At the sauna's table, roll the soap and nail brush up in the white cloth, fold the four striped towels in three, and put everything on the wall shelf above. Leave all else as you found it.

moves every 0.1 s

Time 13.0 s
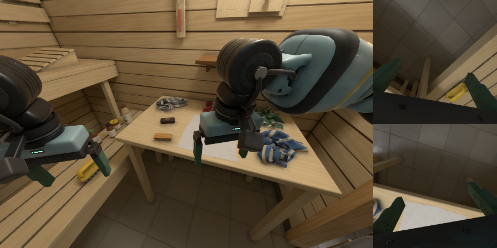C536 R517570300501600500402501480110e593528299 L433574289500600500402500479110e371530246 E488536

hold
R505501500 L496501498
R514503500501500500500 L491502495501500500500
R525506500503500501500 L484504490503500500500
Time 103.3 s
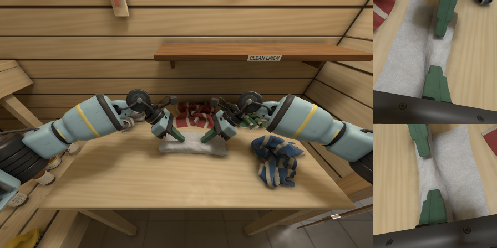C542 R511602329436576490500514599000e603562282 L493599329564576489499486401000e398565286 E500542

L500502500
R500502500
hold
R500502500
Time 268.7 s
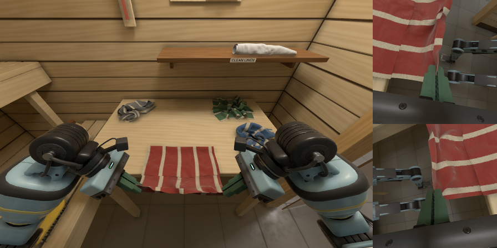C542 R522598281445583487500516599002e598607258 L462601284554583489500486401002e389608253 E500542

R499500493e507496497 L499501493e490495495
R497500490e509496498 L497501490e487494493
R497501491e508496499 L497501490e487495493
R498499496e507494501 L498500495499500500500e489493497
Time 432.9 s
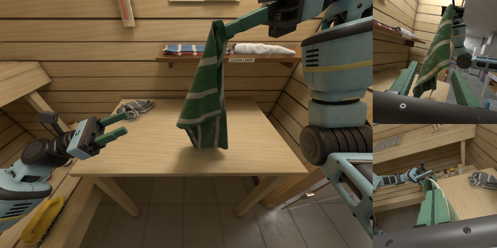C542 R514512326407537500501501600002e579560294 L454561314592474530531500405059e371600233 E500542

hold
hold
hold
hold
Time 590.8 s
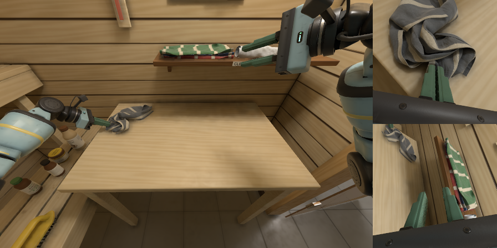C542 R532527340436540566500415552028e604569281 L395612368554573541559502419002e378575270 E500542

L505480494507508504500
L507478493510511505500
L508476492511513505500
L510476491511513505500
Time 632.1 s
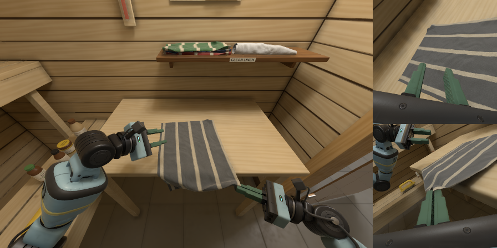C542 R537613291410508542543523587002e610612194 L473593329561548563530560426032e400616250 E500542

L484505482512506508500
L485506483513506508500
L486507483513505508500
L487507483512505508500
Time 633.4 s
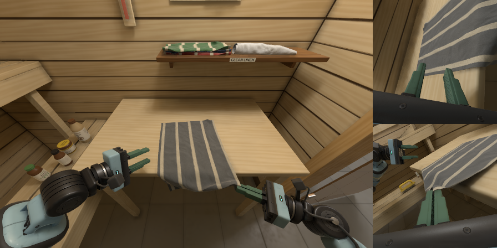C542 R537613291410508542543523587002e610612194 L462600313561537570500588453032e379611225 E500542

L500501495503500500500
L501501491506500500503
L501502486511499500500
L502503481514499500503
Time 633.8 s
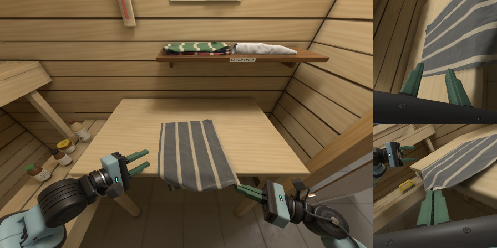C542 R537613291410508542543523587002e610612194 L462600310561530573500592461038e380612218 E500542

L503505480515499500500
L503507481516499500503
L504509482516499500500
L504510482515499500503
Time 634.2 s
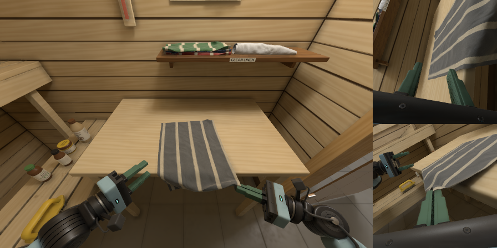C542 R537613291410508542543523587002e610612194 L463603301560513579500599484044e383614200 E500542

L504510483515499500500
L505511485515499500503
L506513485515498500500
L506516485515497499504
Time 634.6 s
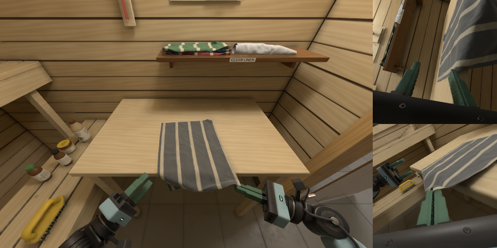C542 R537613291410508542543523587002e610612194 L465608294558495581500600506050e390615187 E500542

L507519485515497499500
L508521485515497499503
L509523486515497499500e527508486
L509524488515497499503
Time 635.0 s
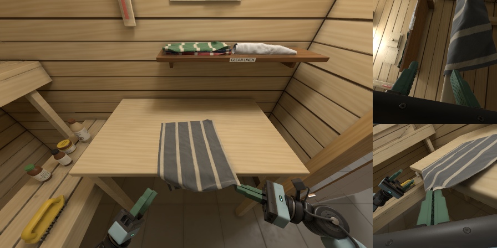C542 R537613291410508542543523587002e610612194 L469617288554475580501596529057e400617179 E500542

L509524491515497499500
L509524494515497499500
L509524497515497498500
L508523499515497498500
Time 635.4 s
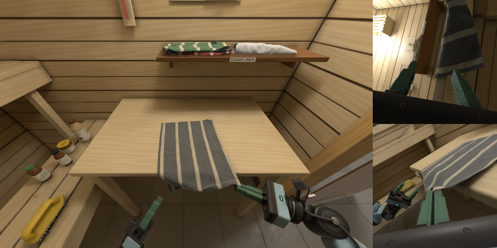C542 R537613291410508542543523587002e610612194 L473627285550457575501587550060e412622181 E500542

L508523500515497498500
L508524502514497497503
L508525504514497497500
L508525504514497498500
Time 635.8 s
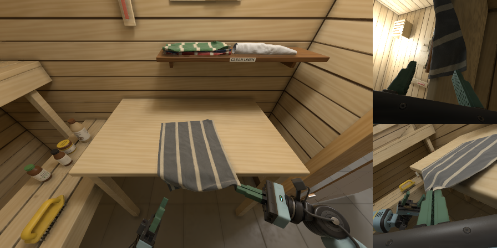C542 R537613291410508542543523587002e610612194 L476638285544439566501574567063e423628192 E500542

L507520504512497498500
L505514504508498498500
L503508502504499499500
hold
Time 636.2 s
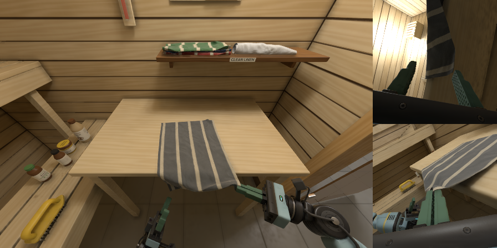C542 R537613291410508542543523587002e610612194 L478644287541430559500564577063e430631204 E500542

hold
hold
hold
L501500506
L502500513
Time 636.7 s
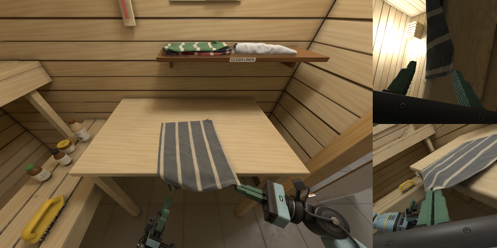C542 R537613291410508542543523587002e610612194 L479645287541430559500564577063e430631205 E500542

L503500519
L503500522
L503500521
L504499518
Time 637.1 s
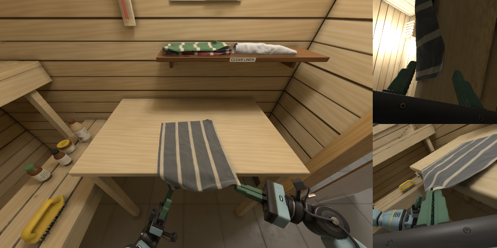C542 R537613291410508542543523587002e610612194 L480645296541430558500564577063e433632212 E500542

L504495514
L504490510500500501496
L504483507
L504480505499500500477
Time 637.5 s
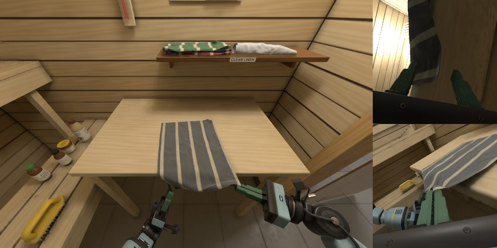C542 R537613291410508542543523587002e610612194 L482640301541430558500564577059e433632214 E500542

L503485502
L502493499499500500468
L501499497498500500500
L501501497497500500476
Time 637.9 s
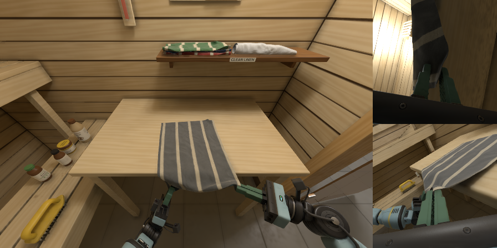C542 R537613291410508542543523587002e610612194 L483636301541431560500566575013e432632210 E500542

L500502497497500500500
L500502498498500500500
L500501499
hold
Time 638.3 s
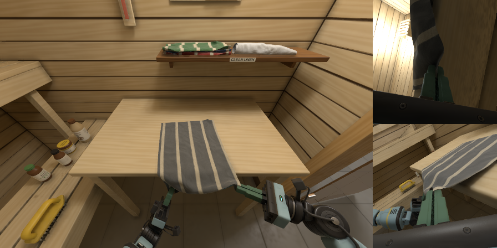C542 R537613291410508542543523587002e610612194 L483637300541433562500568573002e431632209 E500542

hold
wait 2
R501505501502502500500
R501511502504503500500
R502517503506505501500
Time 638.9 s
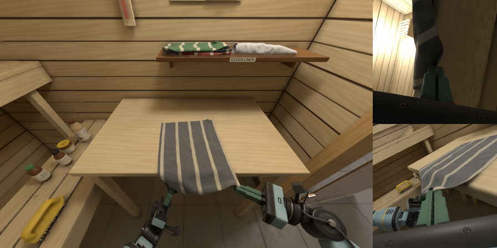C542 R537616291411506545546520587002e607613192 L483637300541433562500568573002e431632209 E500542

R502521505508506502500
R503523505509506502500
R503523505509506501500
R502519504507506501500
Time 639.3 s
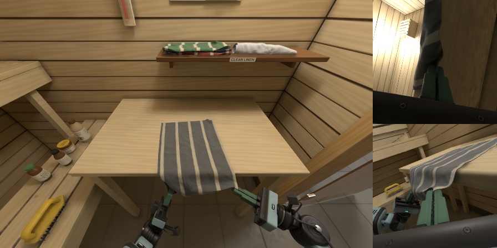C542 R538626294416497553553510584002e595619188 L483637300541433562500568573002e431632209 E500542

R501513502505504501500
R501507501
hold
hold
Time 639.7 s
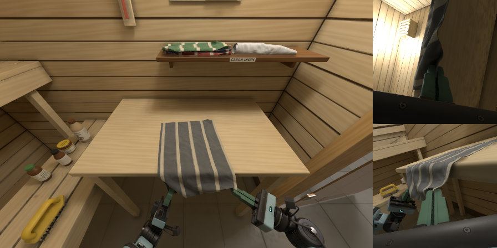C542 R538628294417495555555508583002e590621187 L483637300541433562500568573002e431632209 E500542

hold
R500500500500500500526
hold
hold
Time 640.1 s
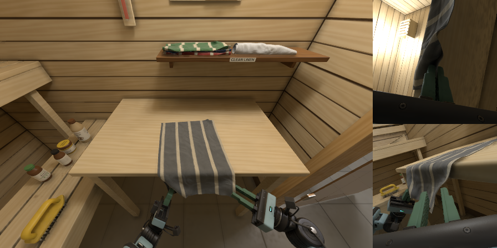C542 R538628294417495555555508583028e590621187 L483637300541433562500568573002e431632209 E500542

hold
hold
hold
R508500494503501498500
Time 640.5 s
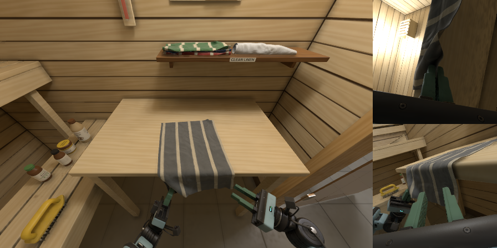C542 R539628294417495555555508583028e590621187 L483637300541433562500568573002e431632209 E500542

R517501488506501496506
R519501486509501493500
R516501488510501490500
R510501494509502488500
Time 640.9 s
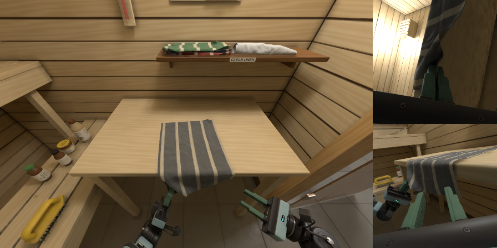C542 R545629289417497556556493582034e591619182 L483637300541433562500568573002e431632209 E500542

R504502499508503487500
R501501501508504487500
R501501501507504486503
R500501501507504486500
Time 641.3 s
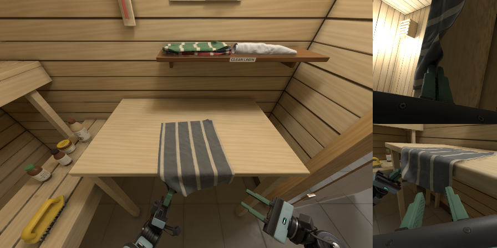C542 R547629289421508561557469576037e591617179 L483637300541433562500568573002e431632209 E500542

R500501501507504486500
R501500501507504486500
R501500502508504486500
R501500502508503487500
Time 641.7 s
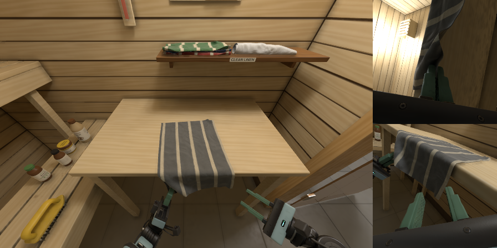C542 R547629290428516567553449568037e591615176 L483637300541433562500568573002e431632209 E500542

R501499501507503487503
R501499501507504486500
R501499501507504486500
R501500502507504486500
